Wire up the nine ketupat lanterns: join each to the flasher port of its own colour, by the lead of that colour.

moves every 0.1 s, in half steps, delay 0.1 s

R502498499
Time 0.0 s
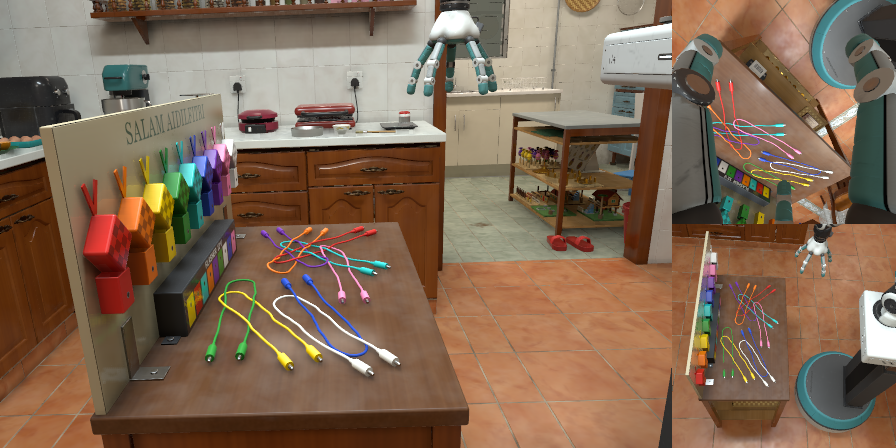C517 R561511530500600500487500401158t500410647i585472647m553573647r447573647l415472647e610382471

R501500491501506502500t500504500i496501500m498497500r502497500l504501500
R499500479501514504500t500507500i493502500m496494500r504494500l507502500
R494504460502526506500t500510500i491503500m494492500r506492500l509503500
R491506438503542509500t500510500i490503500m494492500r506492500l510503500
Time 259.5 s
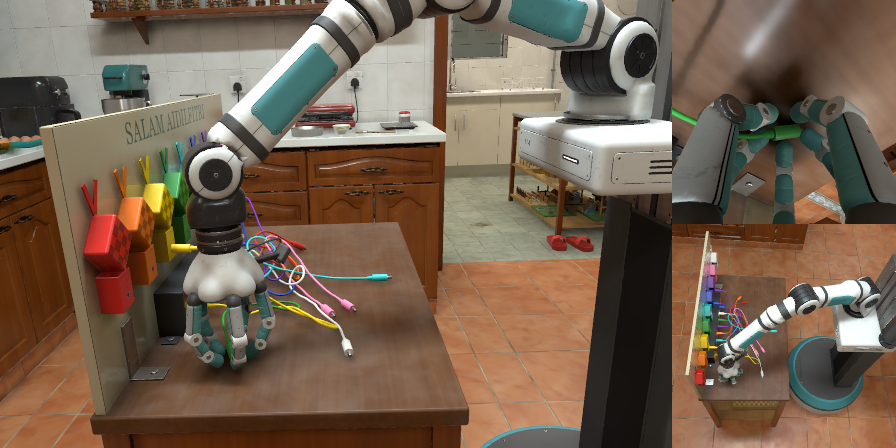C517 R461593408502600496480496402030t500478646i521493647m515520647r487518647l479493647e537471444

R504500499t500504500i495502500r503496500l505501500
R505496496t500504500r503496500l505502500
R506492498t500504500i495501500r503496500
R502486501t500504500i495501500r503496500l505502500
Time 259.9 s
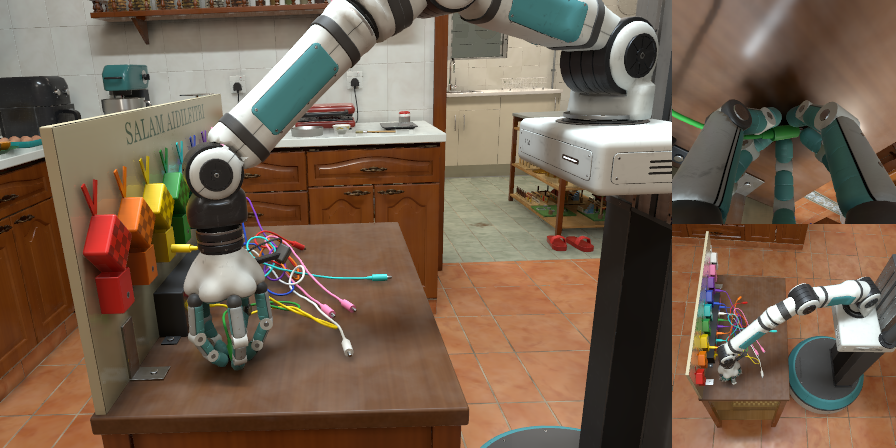C517 R461593408502600496480496402023t500483646i517495647m515520647r490514647l484495647e537471444

R501482504t500499500i495502500r503496500l501500500
R500482506i495502500r503496500
R499482509t500501500i498501499m498498499r501498499l503501499
R498482513t500506498i494502496m495494497r504495496l508502496
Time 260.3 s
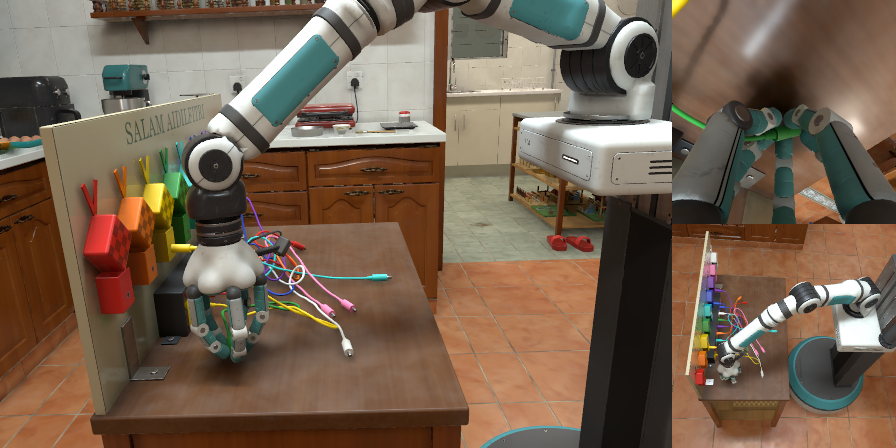C517 R461590409502600496480496402021t500482647i513496648m515520647r492511648l485495647e537469444

R500482515t500509496i489504492m493490494r507491492l513504493
R504482513t500508496i489504493r507491493
R508480512m494492495
R512474511m496495498
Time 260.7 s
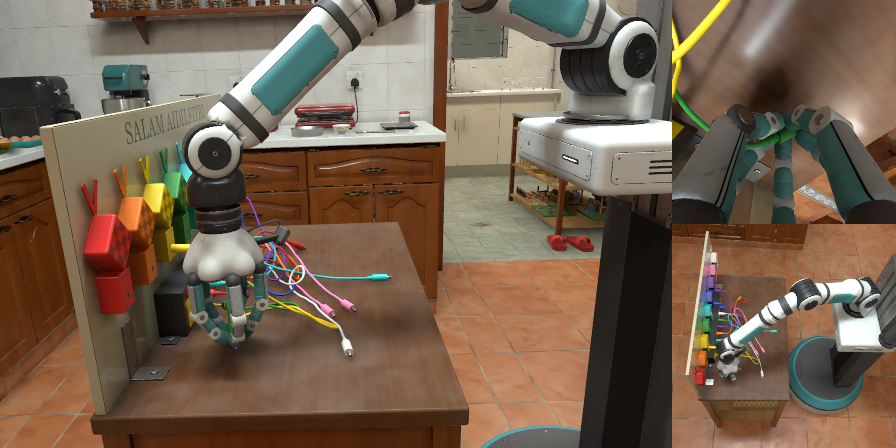C517 R461586411502600496480496402012t500488645i512495646m511515644r492509646l489496646e538466445

R515472508m497496498
R512482505
R505492503
hold
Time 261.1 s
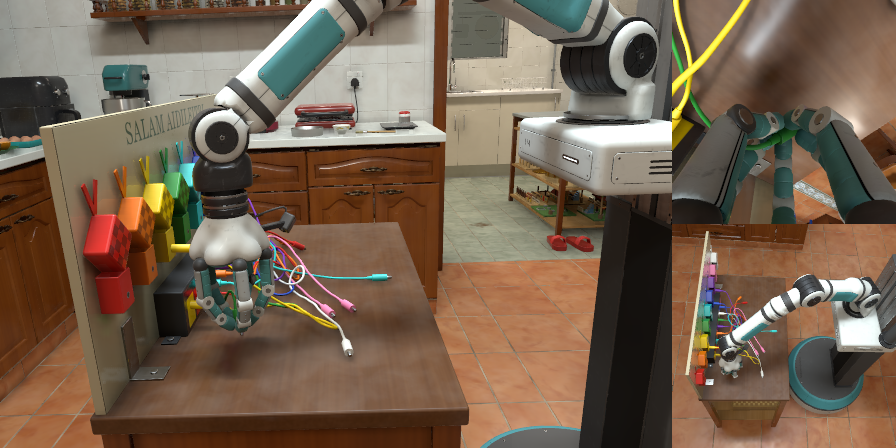C517 R463582412502600496480496402013t500488645i512495646m511516645r493509646l489496645e540461447

hold
R503482503500502500500t500513492i478508485m490486491r513483486l519506487
R505466503497506505500t500523483i465512469m482474478r521472470l532510472
R512450505495516510500t500529475i459514456m477468467r525466457l539512460
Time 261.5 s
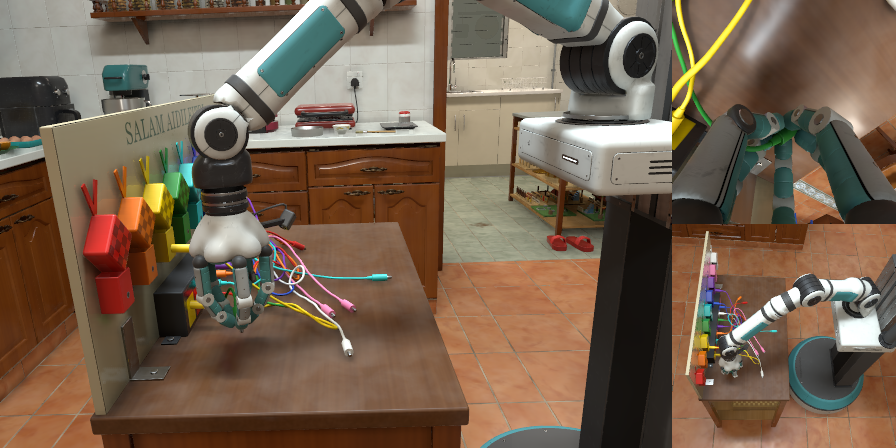C517 R463580412502600495479496402011t500489644i511495646m511515644r493509646l491497645e540460447

R521442508492526515500
R531438513487538521500t500527478r525467459l536512463
R537438520484546524500m478470469
R537442531480554525500t500526479i460514458r524467460
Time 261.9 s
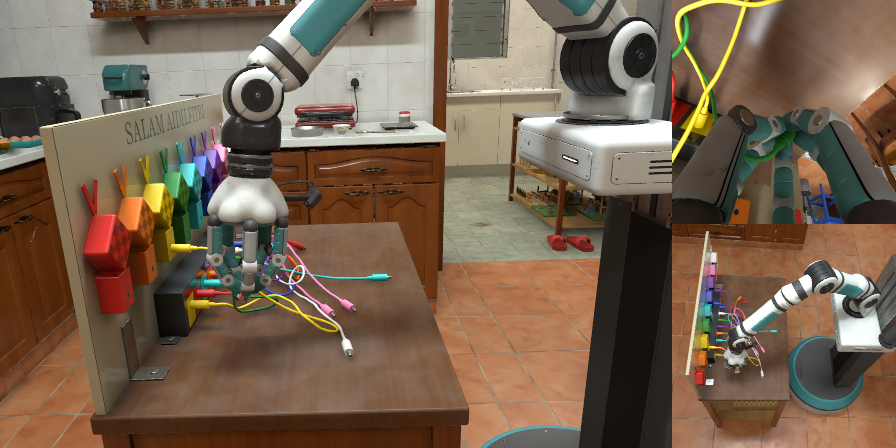C517 R468568414487599489459485410008t500491643i510495645m510513644r493508645l492498644e549445450

R534448542475560527500
R530460558469568528500
R525472574467574529500
R515482583463576530500
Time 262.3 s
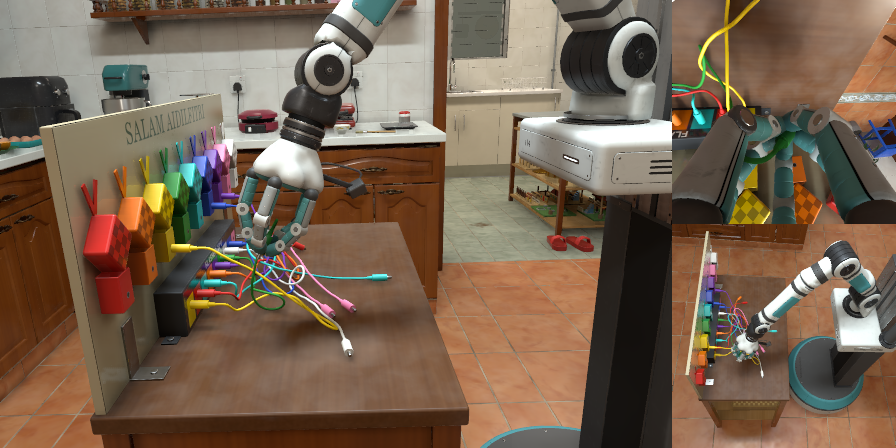C517 R474558424460590483429458444008t500491643i510495645m510513644r494508645l492498644e563429458

R508490588459574529500i460515457l536510464
R499500592457574530500
R486510592454572533500
R464520580450568536500
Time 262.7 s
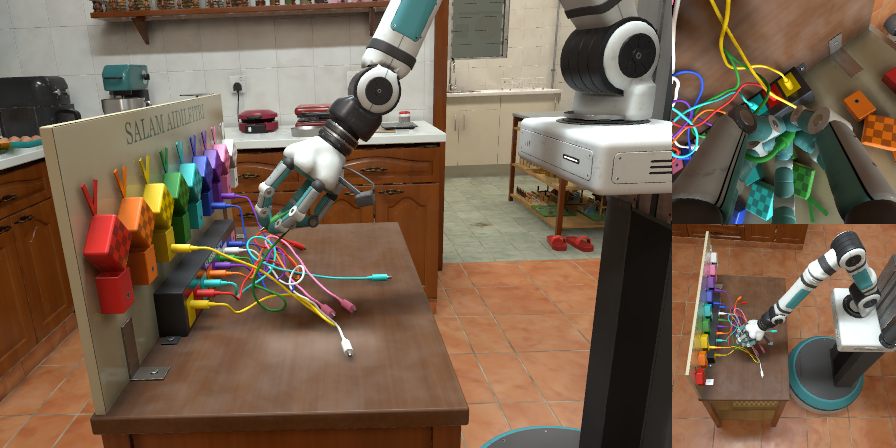C517 R473556443433573487426433504008t500491643i510495645m510513644r493508645l492498644e569424464

R442530564451560538500
R417530542459546538500
R402526521470530532500
R412516508482516522500
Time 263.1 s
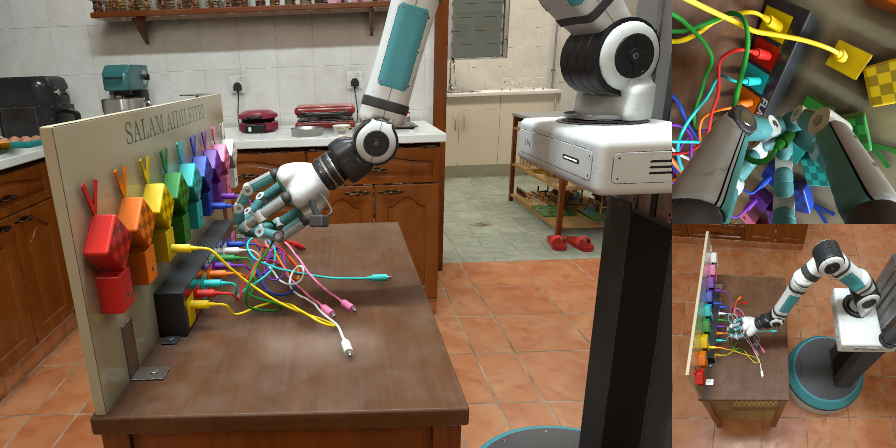C517 R458562455413550497456427552008t500491643i510495645m510513644r493508645l492498644e554435465

R436506503492506515500
R460498500499502509500
R479498500i461514459m477469466l537511462
R492500500501500502500
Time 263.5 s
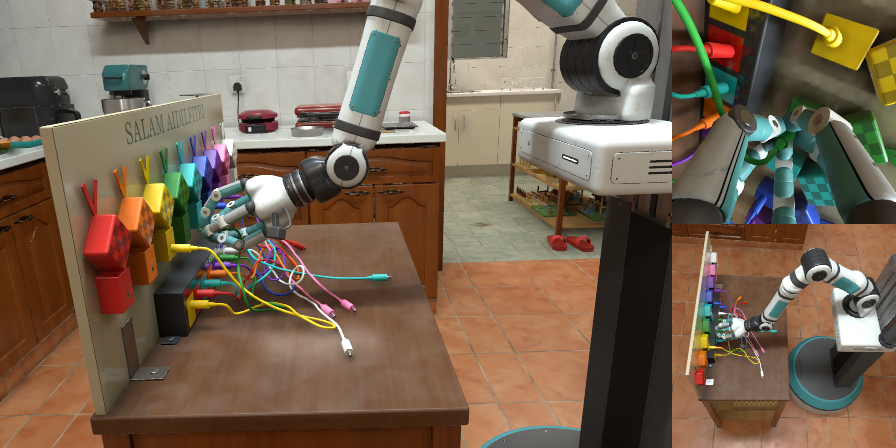C517 R445563455409541499466426559008t500491643i510495645m510513644r493508645l492498644e545445464

hold
R501498502
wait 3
R500498500
R496498499498502501500
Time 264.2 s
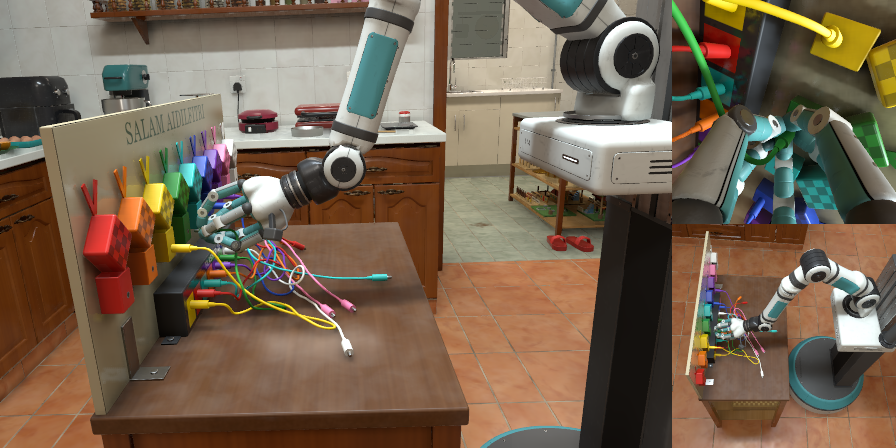C517 R445564455409541499467426558008t500491643i510495645m510513644r493508645l492498644e545446464

R494498500
R494496502500502500500
R494496502
R492496500
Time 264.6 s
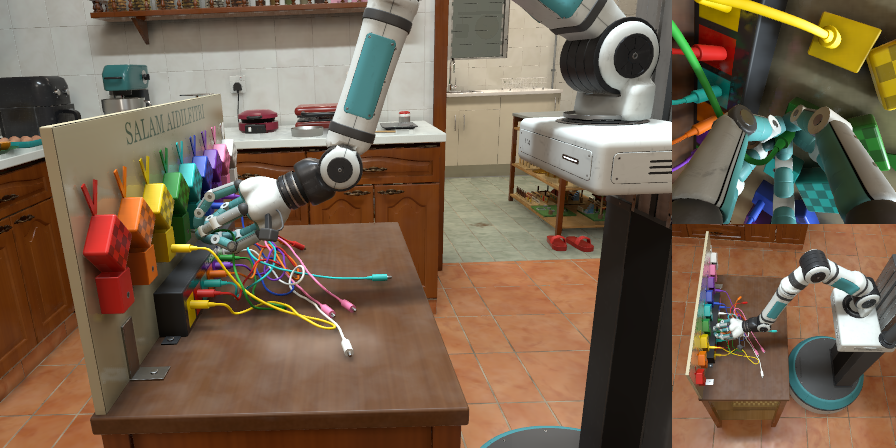C517 R443564455409541500467426559008t500491643i510495645m510513644r493508645l492498644e544446463

R492498500
R492498502
R490500503
R489500503
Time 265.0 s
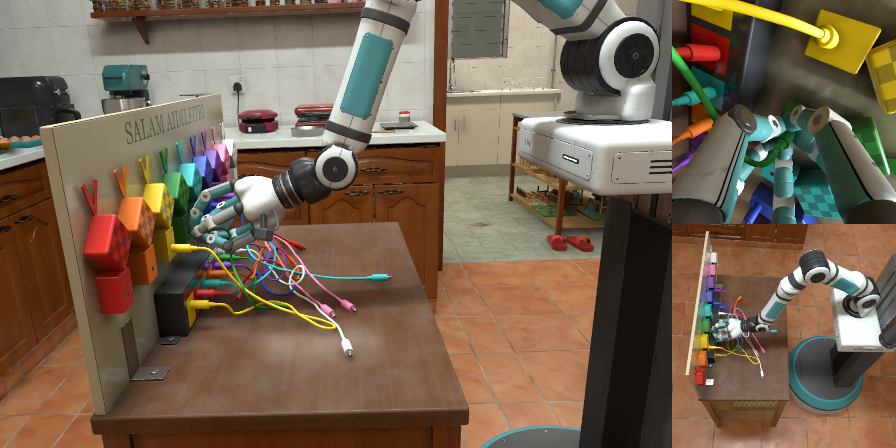C517 R442563455409540500468426559007t500491643i510495645m509513643r493508645l492498644e544447463

R489500503
hold
hold
R496498501i462515460m479470468l536512463
R501498502t500518487i470512473m483477479r519475474l527509475
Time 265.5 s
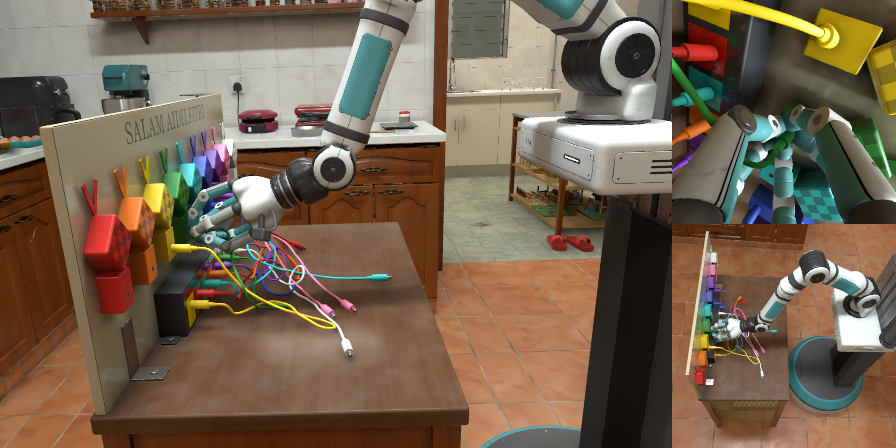C517 R441563455409540500468426559007t500491643i510495645m509513643r493508644l492497644e543447463

R502498501t500501498i491505492m494491495r506493493l506502494
R502498501499500502500t500489503i508499501m502503503r495508501l489496502
R505500503500500515500t500488503i511499501m504505503r494510502l487496503
R511502503501500529500i512499502m504506503r494511503l488497503
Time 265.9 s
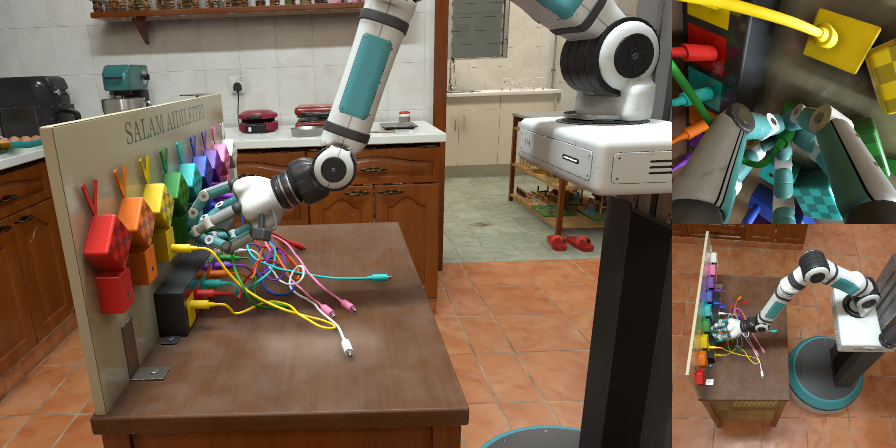C517 R441563455408540500468426559011t500488643i512494645m510513644r492509644l490496644e543447463

R515502502501500537500i507499502r496506502l494498502
R515500502500500535500t500498501i502500501m501502501r499502501
R511498501499500523500
Rm500499500r500499500
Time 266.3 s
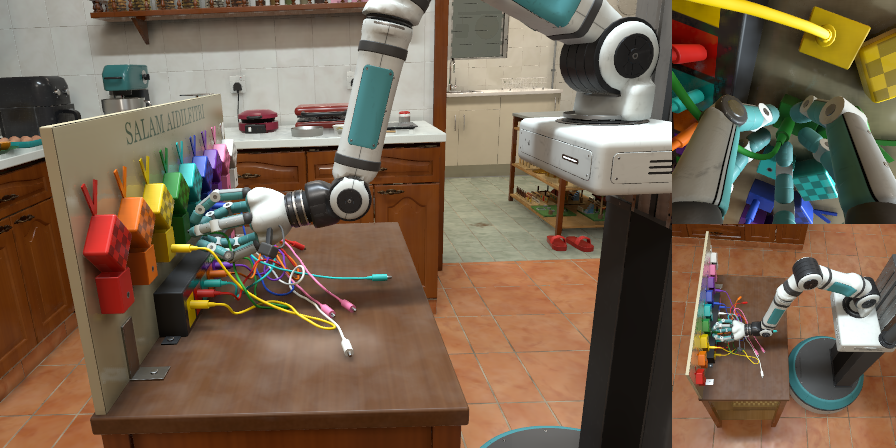C517 R443563455402518501486420559029t500478646i522493647m513518647r487519647l479493646e538456462

hold
hold
Rt500504500i496501500m497497500r503497500l503501500
R501496502t500505500i495501500m496496500r504495500l505502500
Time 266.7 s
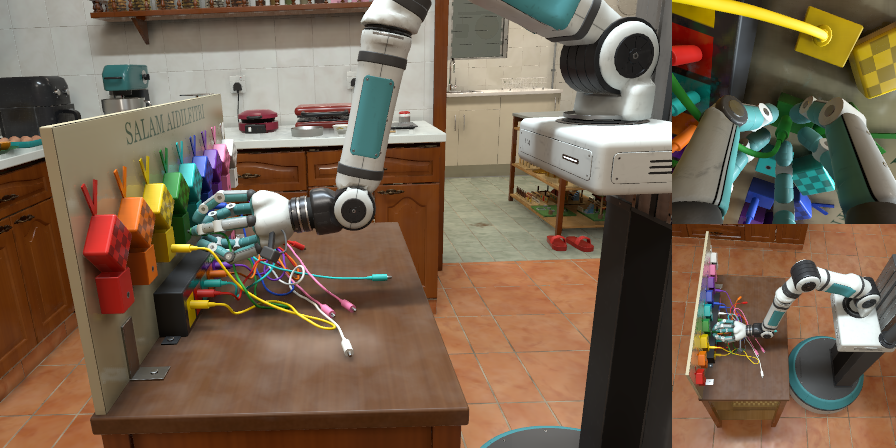C517 R443563455401514500489420559028t500478647i521493647m513518647r487518647l479493647e537458461

Rt500505500i495501500m496496500
Rt500505500i494502500m496495500r504495500l505502500
Rt500505500i494502500m497495500r504495500l505502500
R501498502t500505500i494502500m497495500r504495500l505502500
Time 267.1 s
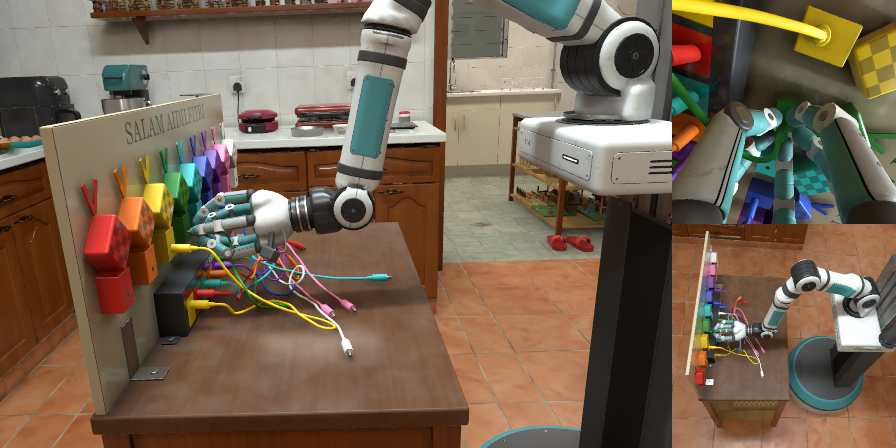C517 R443563455401514500489420559015t500484647i515495647m509513647r491513647l484495647e537457461

R499498502t500506499i494502499m496494499r504494499l505502499
Rt500501499i498501499m498498499r501498499l506502499
Rt500514492i480506487m488483487r512482487l519506488
Rt500527481i464512470m478470469r522469469l535511471
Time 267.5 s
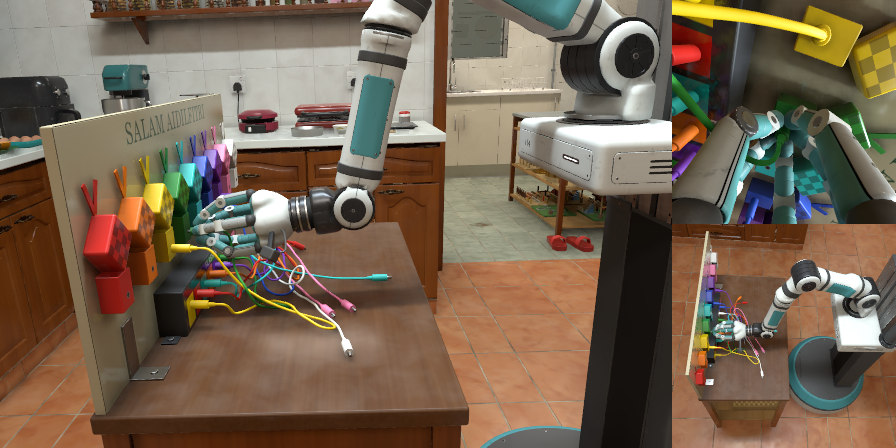C517 R443563455401514500489420559009t500486647i512496648m507510648r493510648l488496648e537458461

Rt500535471i456514453m473462452r527462452l543514453
Rm473463454l542513455
R501498502i457513455r527463453
R496498501
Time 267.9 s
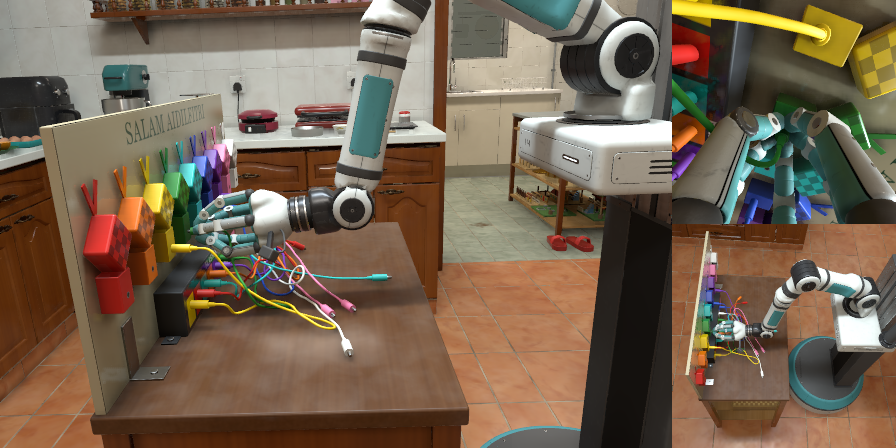C517 R443562455401513500489420559005t500489646i510497646m506508646r494509647l489497646e537458461

R490498503t500533472
R484498503
R478498503
R475498501
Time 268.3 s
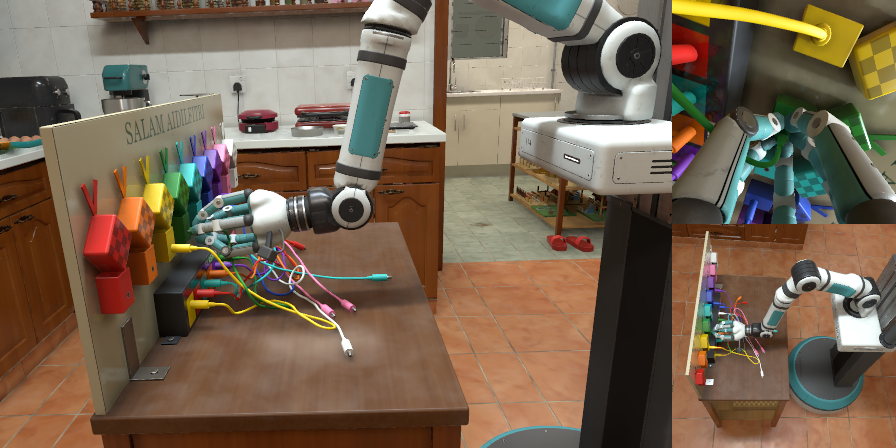C517 R442562455401514500489420559005t500489646i510497646m506508646r494509647l489497646e537458461

R478498503
R476498503
hold
hold
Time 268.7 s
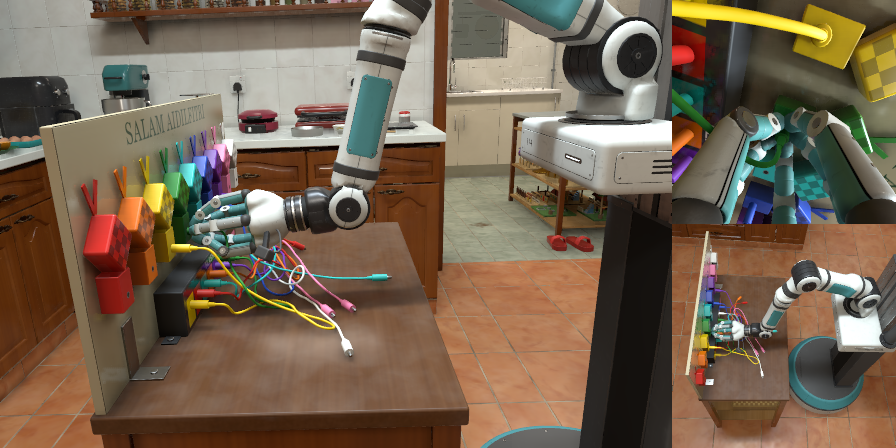C517 R441562455401514500489420559005t500489646i510497646m506508646r494509647l489497646e537458461

R490498501t500530476i461512461m476467461r524466460l539512462
R501498502t500514488i478507481m486482481r514481480l522506481
R504498501t500495498i503499497m502503497r498502496l498498497
R509496501t500488500i513496500m508511500r492511500l488496500
Rt500486502i514495501m509513501r491513501l486495501
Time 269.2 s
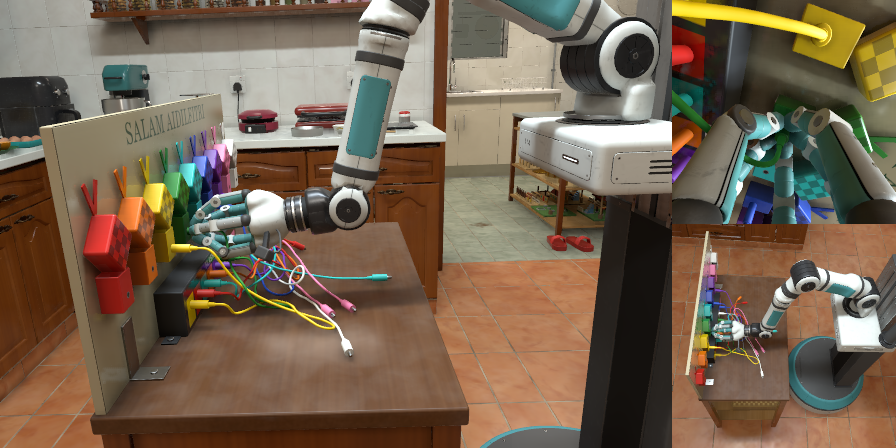C517 R441562455401513501489420559007t500487645i511496645m507509645r493509645l488496645e537458461

Ri513496502m508511502r492511502l488496502
Rt500496501i505498501m503505501r497505501l495498501
R502498501i500500501m500501501r500500501l500500501
hold
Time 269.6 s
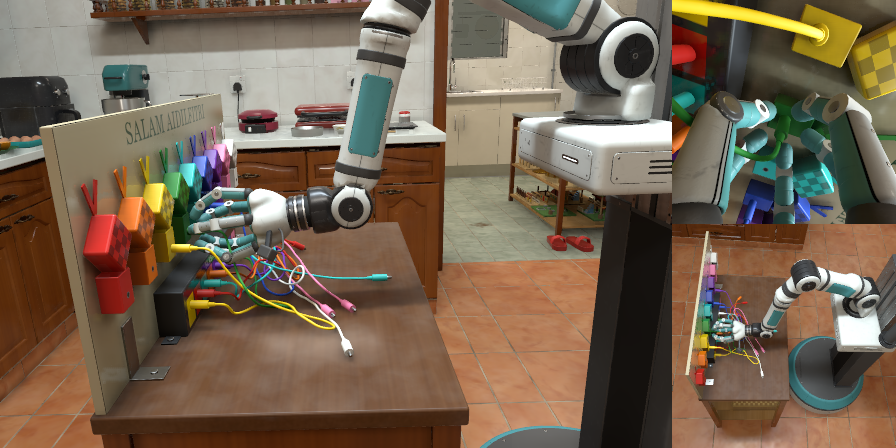C517 R442562455401514500489420559036t500474647i525492646m515521646r485521646l475492646e537457461

Rm499499500
R505498503t500501500
R511496503m500499500
R521494502501500498500
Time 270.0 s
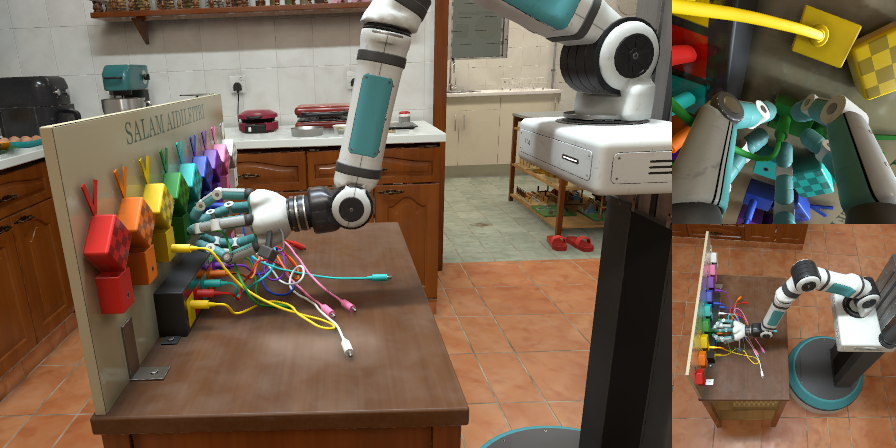C517 R443562455401514500489420559034t500474647i523492647m514520647r486520647l477492647e537457461

R534490502502498493500
R553484503500498487500
R575472506502496480500
R575460513502496472500
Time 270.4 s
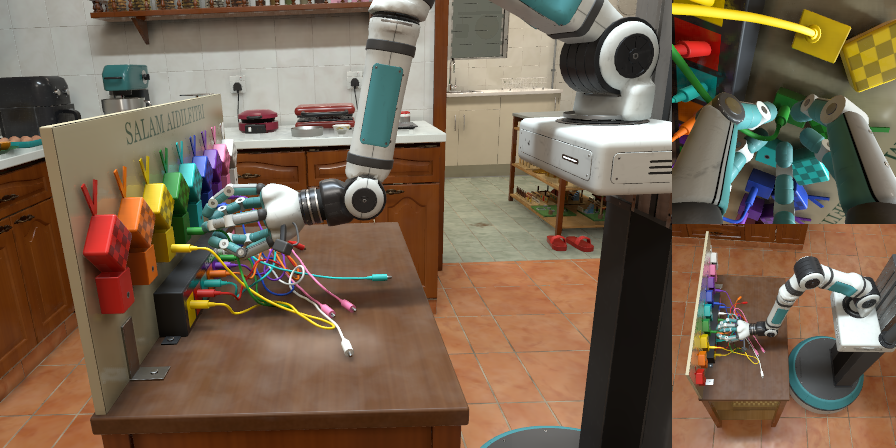C517 R450561455402519500484420559033t500475647i523492647m514520647r486520647l477492647e541451461

R556452525502496464500
R535452546502500458500
R519458569502504453500
R514470594502508451500
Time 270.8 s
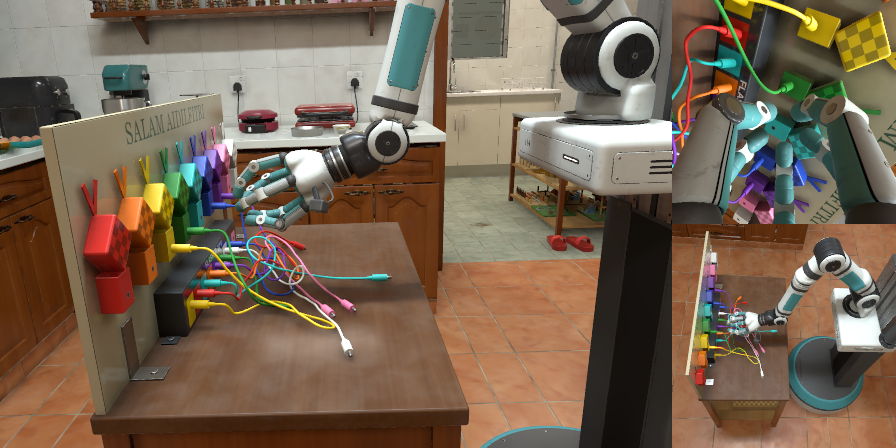C517 R462552460410543498464426557033t500475647i523492647m514520647r486520647l477492647e558431468

R514482615502510451500
R514492629501512449500
R515502638501516449500
R515514640501516448500
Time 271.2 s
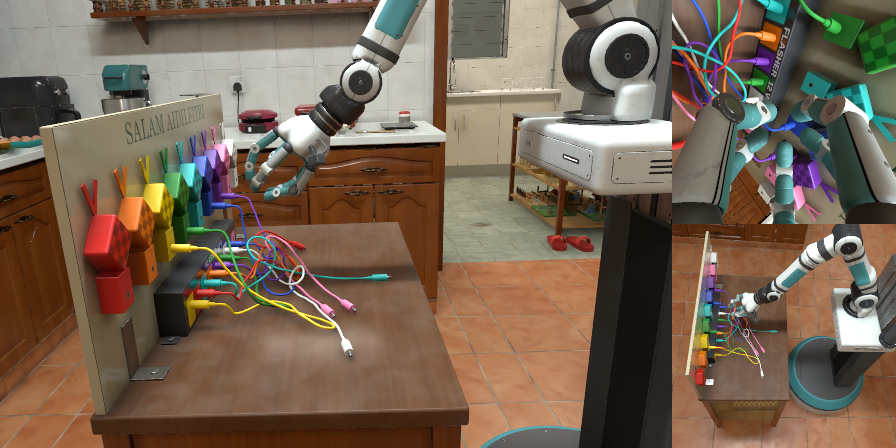C517 R466549483431572504443442559033t500475647i523492647m514520647r486520647l477492647e570422478

R513526638498514446500
R514540634498514444500
R512554614496510445500
R507572586496506447500
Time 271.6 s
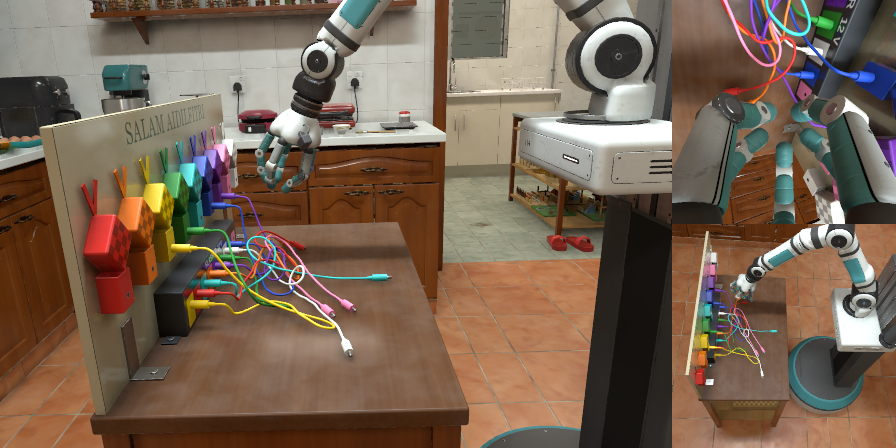C517 R469555512465593509432468566033t500475647i523492647m514520647r486520647l477492647e564427489

R504590555495502449500
R503588530496500459500
R502570512498498473500
R503546503498498486500
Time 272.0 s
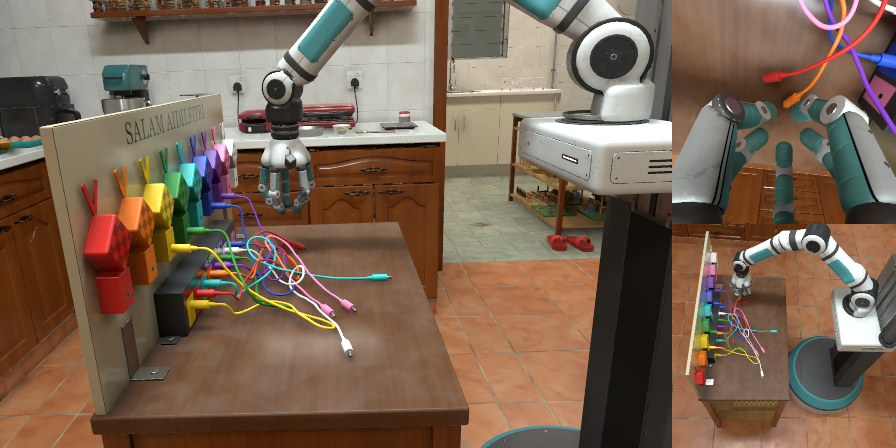C517 R471573526501600505427497568033t500475647i523492647m514520647r486520647l477492647e546446498

R502528499
R502514499
R502504499502500499500
R502498499
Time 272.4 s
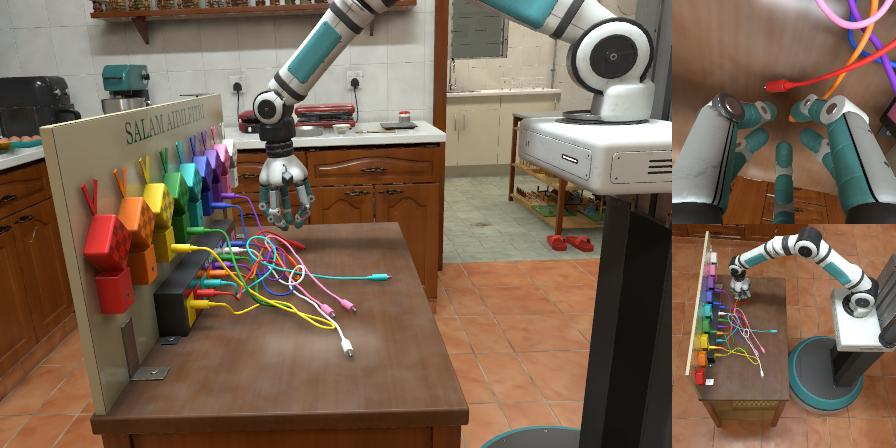C517 R471580526507600504426502568033t500475647i523492647m514520647r486520647l477492647e542453500

hold
hold
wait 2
R501498498
hold
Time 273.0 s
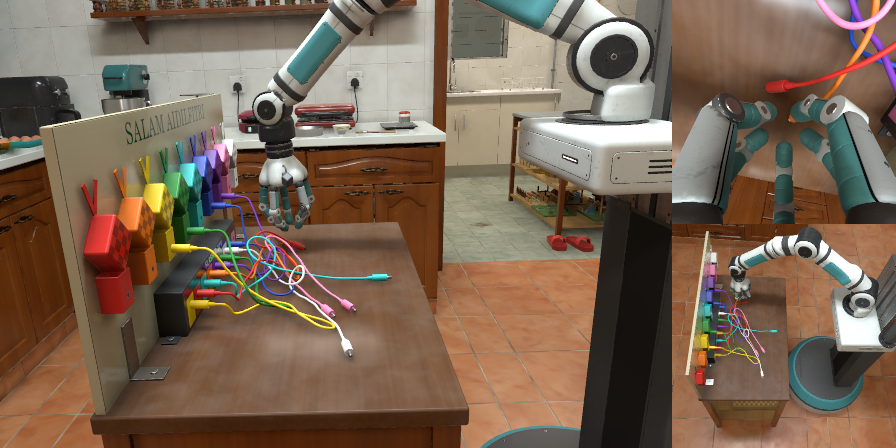C517 R471580526508600505426502568033t500475647i523492647m514520647r486520647l477492647e542453499

hold
R502498499
hold
R502498499498502501500
R504498501498508501500
R507498502500516500500
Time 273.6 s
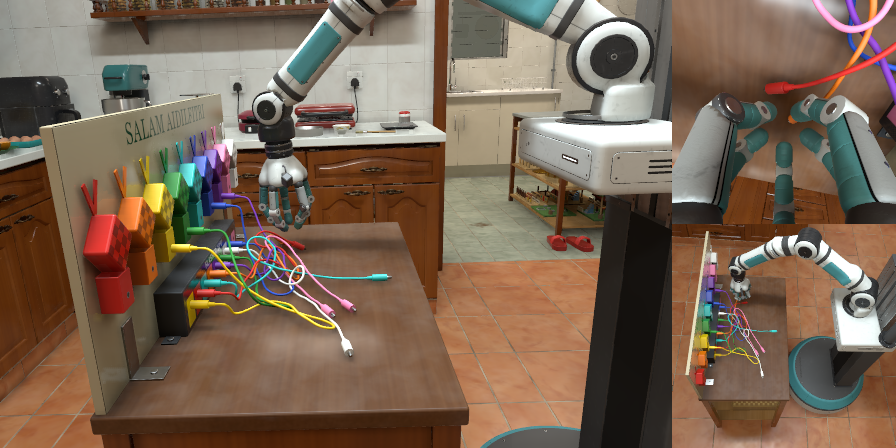C517 R471580526507600504427503568033t500475647i523492647m514520647r486520647l477492647e542453499

R511498501500526500500
R513498500500536500500
R511498501500532500500
R508498500500522500500
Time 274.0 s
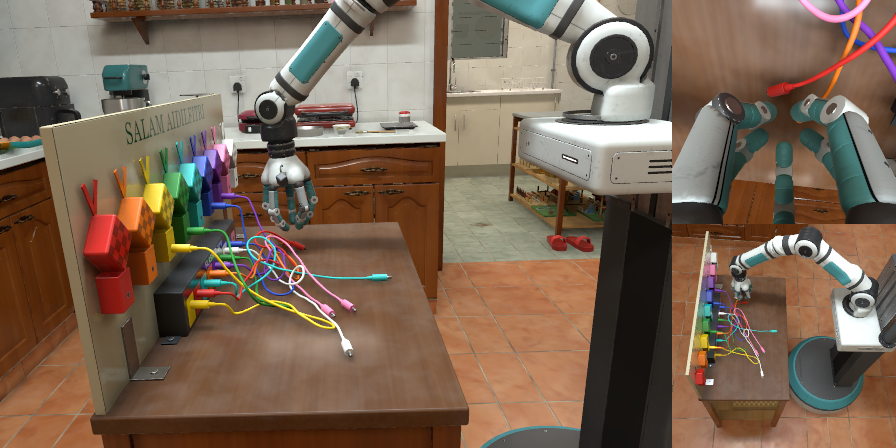C517 R473580526508600503441503581033t500475647i523492647m514520647r486520647l477492647e542453500

hold
hold
hold
R504508493499486498500
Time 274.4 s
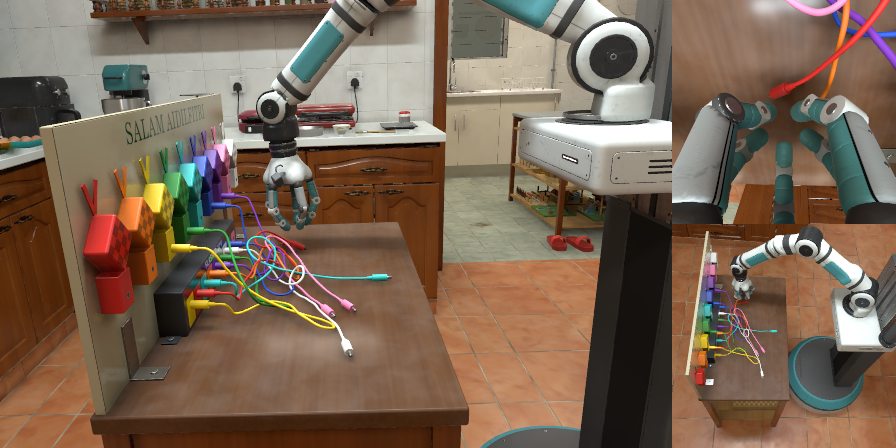C517 R474580526508600502449503586033t500475647i523492647m514520647r486520647l477492647e543452500

R505520482501472496500
R505530475504462493500
R505534475504460493500
R507532481503470495500
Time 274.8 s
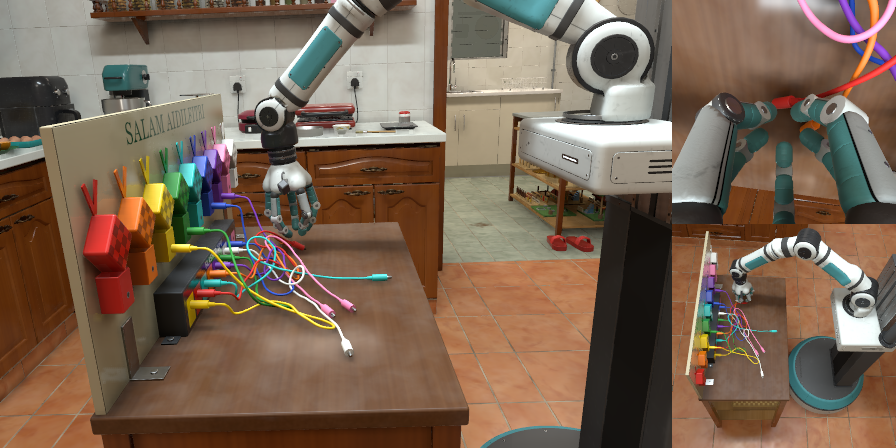C517 R474584523511599505435504576033t500475647i523492647m514520647r486520647l477492647e541454498

R505526488501482498500
R503522497
R502518499499498502500
R502510501494500508500
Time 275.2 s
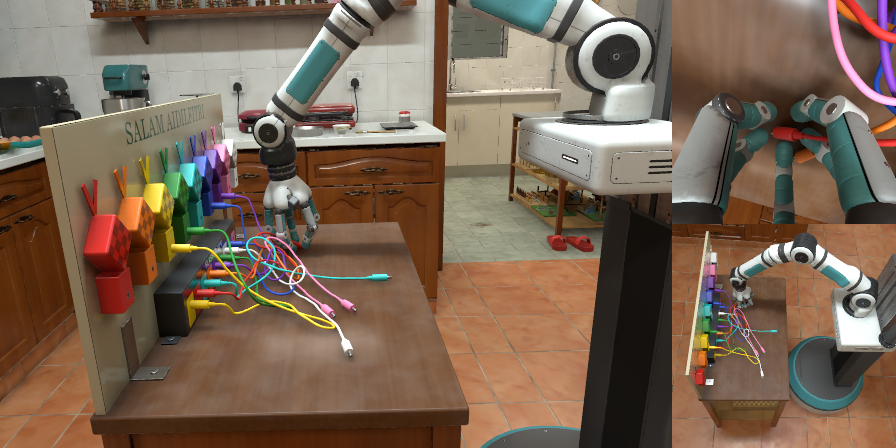C517 R475591520513599508424505564033t500475647i523493647m514520647r486520647l477492647e538458497

R504506501493500511500
R503502503493500512500
R503502503495500510500
R502502501i501500500
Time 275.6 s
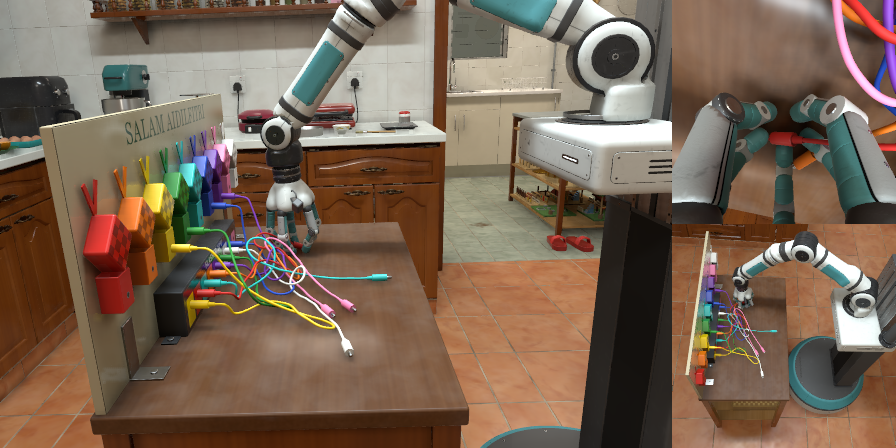C517 R475593520506600504423502564032t500475647i523492647m514519647r486520647l477492647e539457498

R502502499499502502500
hold
hold
R502488501i502500501
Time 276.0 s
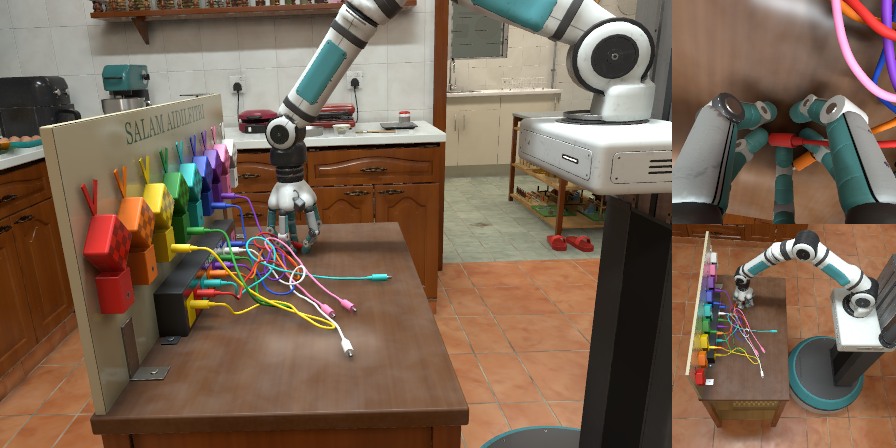C517 R475593520503600502424501565032t500475647i522492646m514519646r486520647l477492647e540456499

R501474504500498500500m501501501
R497458509i501500500
R493448512502500499500
R491452517503502497500
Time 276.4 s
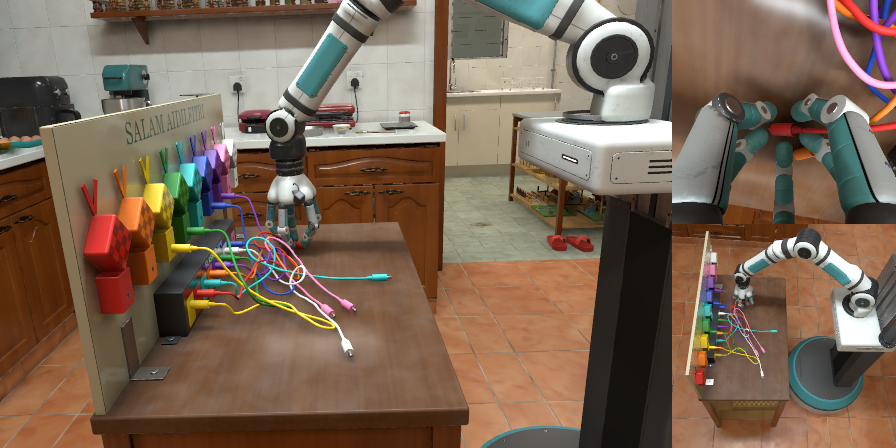C517 R474588521503600502423501564033t500475647i524492647m514520647r486520647l477492647e542453499

R489466520503500495500
R491482517502500493500
R495492512
R500498506i499500500
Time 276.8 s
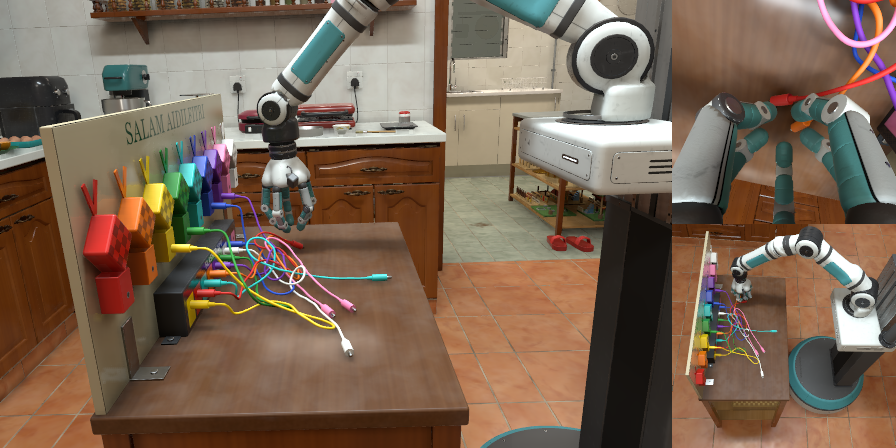C517 R472581525506600504423502564033t500475647i524492646m515520647r486520647l477492647e542452499

R501498502
hold
hold
R505508494501494498500
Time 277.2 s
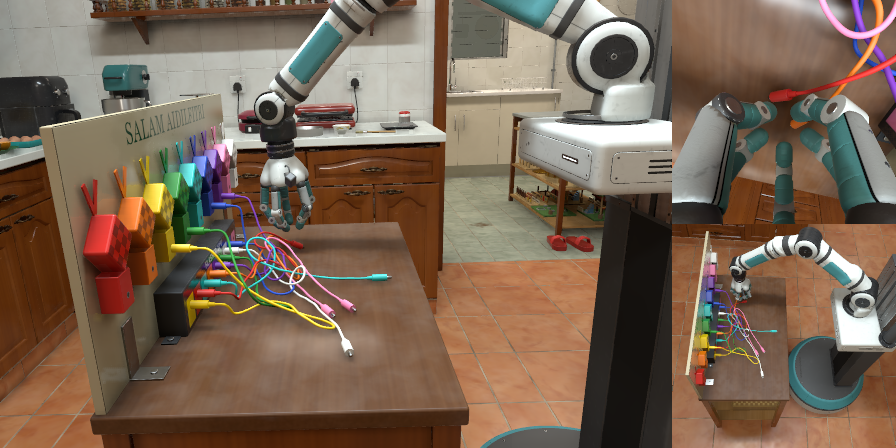C517 R472581526507600504424503564033t500475647i523492646m515520647r486520647l477492647e542453499

R507518489505488494500
R510528484506484492500
R510532484506484492500
R509532487503488495500
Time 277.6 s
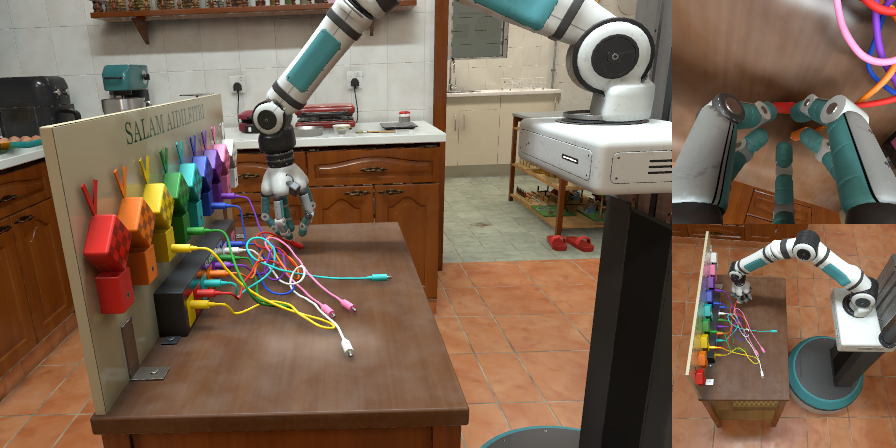C517 R473585523511599508418504557033t500475647i523492646m515520647r486520647l477492647e540455498

R506526492501492498500
R504522499
R502516501499500502500
R502510501494500508500
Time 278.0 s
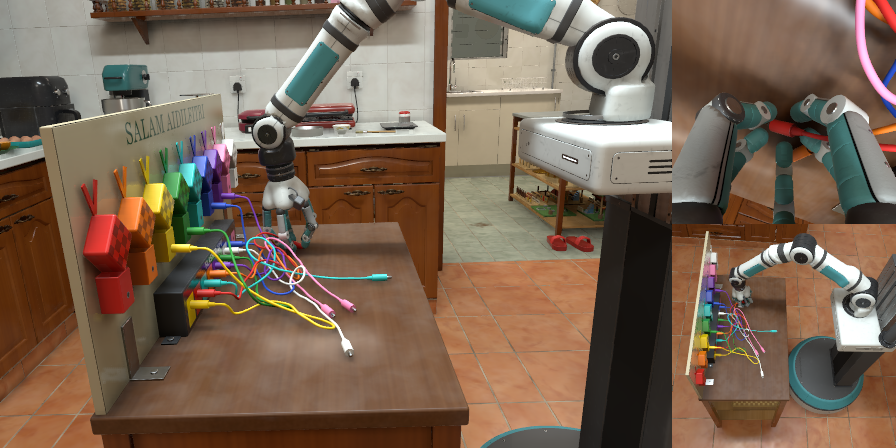C517 R474591522512599510415505553033t500475647i523492646m515520647r486520647l477492647e538459497

R504506501491500511500
R504504501491500511500
R502504501492500509500
Rm500500499
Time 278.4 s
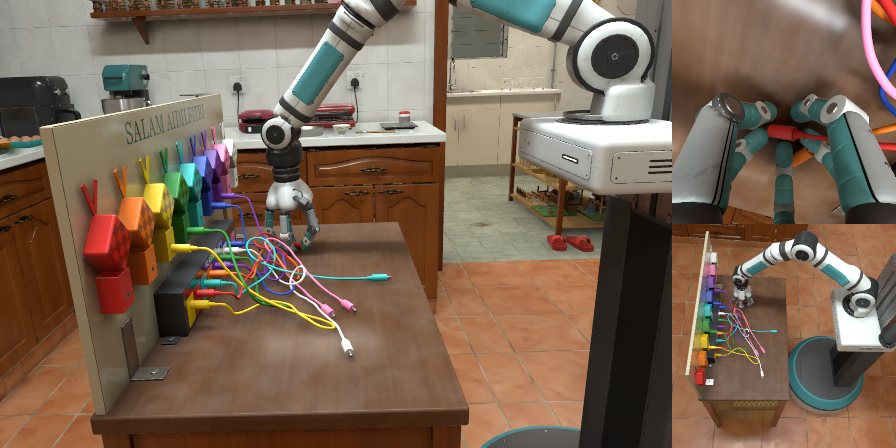C517 R474593522505600504415502553032t500475647i523492646m514520647r486520647l477492647e539457499

Rm501500500
hold
hold
Rt500501500i499501500m499500500r501498500
Rt500505500i496502500m497497500r503496500
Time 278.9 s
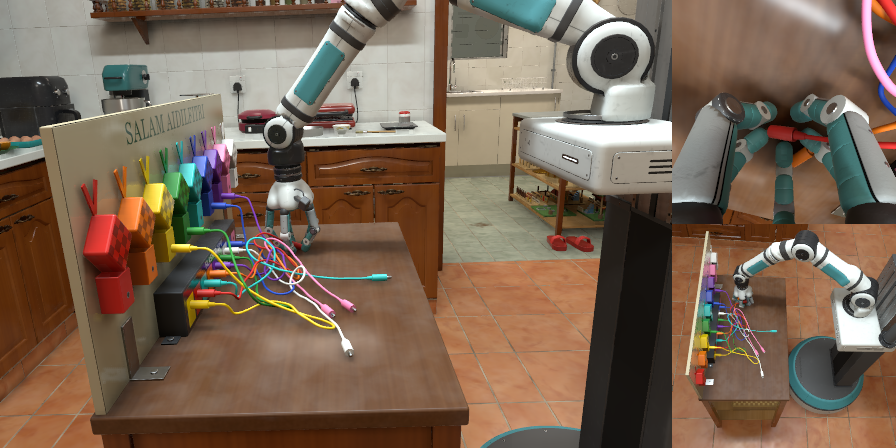C517 R474593522504600503415502553032t500475647i523492646m514519646r486520647l477492647e540457499

Rr503495500
R505500503t500505500i496501500m498496500r503495500
R505496503t500505500i495501500m498496500r503495500
R504492501t500505500m497496500r504495499
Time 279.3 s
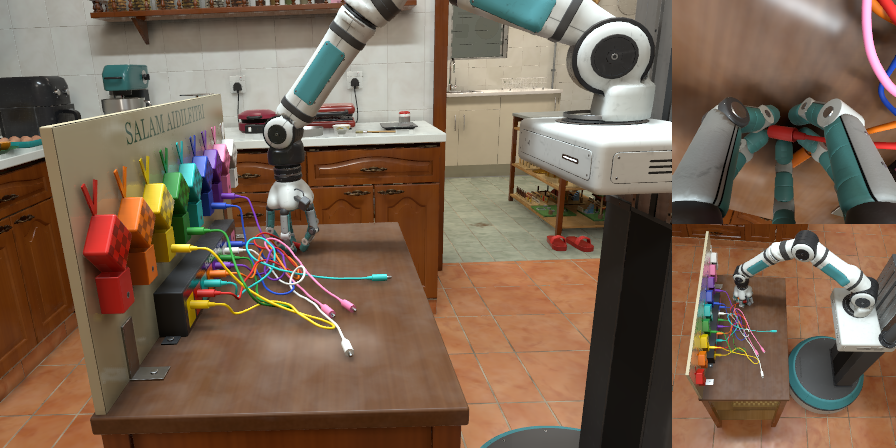C517 R474593522504600503415502553023t500480647i519494646m512517646r489515647l477492647e540457500

R502486499t500505500i495501500m497496500r504495499
R499484498t500505500i495502500m497496500r504495500
R497482497t500505500i495502500m497496500r503496500
R496482495t500501499i499501499m499499499r501499499l501500499
